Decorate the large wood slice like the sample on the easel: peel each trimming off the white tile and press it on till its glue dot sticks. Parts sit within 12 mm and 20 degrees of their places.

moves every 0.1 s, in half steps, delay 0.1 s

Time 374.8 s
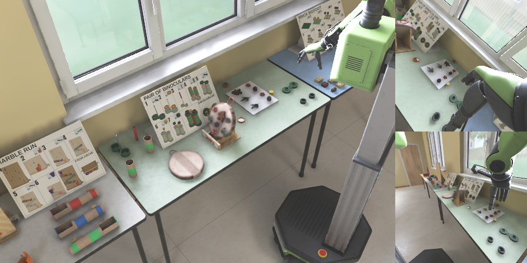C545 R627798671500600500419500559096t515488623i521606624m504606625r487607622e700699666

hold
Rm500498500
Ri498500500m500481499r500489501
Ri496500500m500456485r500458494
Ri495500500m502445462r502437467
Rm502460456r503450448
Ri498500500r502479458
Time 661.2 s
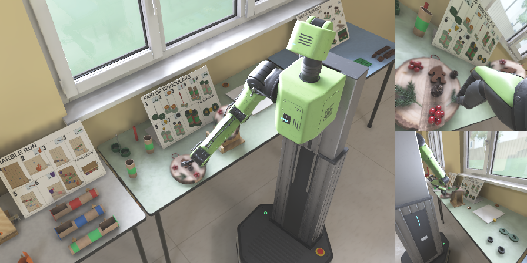C545 R480856556511599509492492599000t515541624i517552626m506544568r490541560e527792576

hold
R502502501t501502499i501500500m500500501r500500501
R502494501499496502500t500492500i499510501m500500503r500499503
R502480501497490503500t500481500i498523501m500500505r500499505
R500468500496482505500t500478500i498522500m500500505r500499505
R495468502497480503500t500485500i499515499m500500502
R490474502497478503500m500500502r500500501
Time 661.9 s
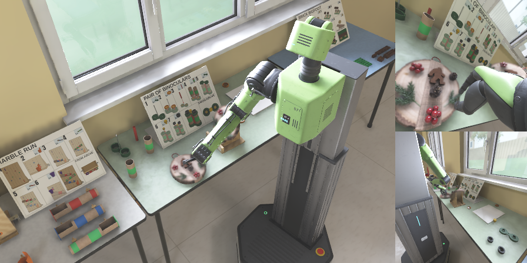C545 R480853557509599508485494599018t515525624i515570627m506544573r490540565e528790580

R484468497495474506500
R484456488490470511500
R490440469483470518500t500501500i500499500
R498430453476474524500
R502430448473480525500
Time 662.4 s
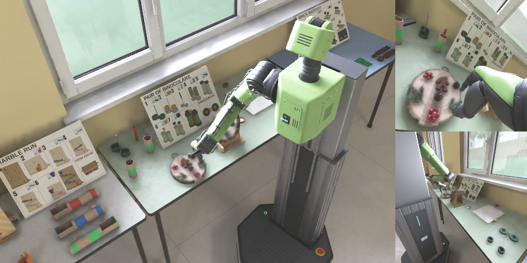C545 R476842554499600501462499592027t515518624i515576626m506544574r490540566e528783590

R505438452473484521500
R505452460478486514500i500499500
R504466471484490510500
R503482484
R503494495497498503500
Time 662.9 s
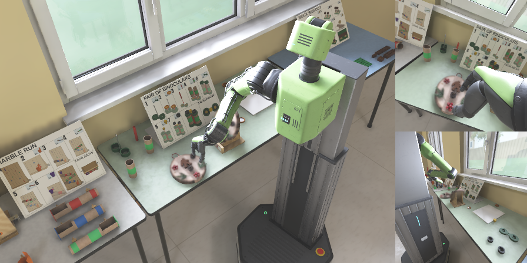C545 R476827542484596479448510585025t515519624i515575626m506544574r490540566e527776598

hold
R500500500500500500500
hold
hold
hold
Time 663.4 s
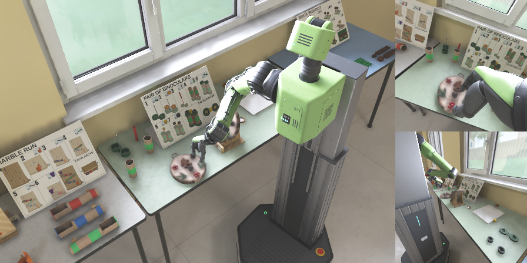C545 R476826541483596477447511584025t515519624i515575626m506544574r490540566e527775598

hold
hold
hold
hold
hold
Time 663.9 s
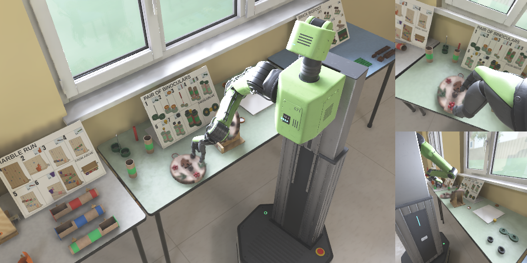C545 R476826541483596477447511584025t515519624i515575626m506544574r490540566e527775598

hold
